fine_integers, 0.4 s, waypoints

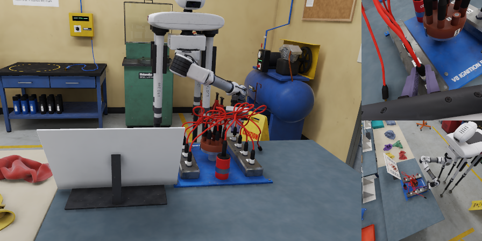R 659 175 104, 70 -26 -66, -34 -94 1, 16. Base. Camera 1907 -282 605, -93 14 -33, 14 99 4
65855,17496,10431,26974,-4625,12127,1557,0,0,0

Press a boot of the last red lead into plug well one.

66006,17450,8842,27044,-4628,12045,0,-8,5,1
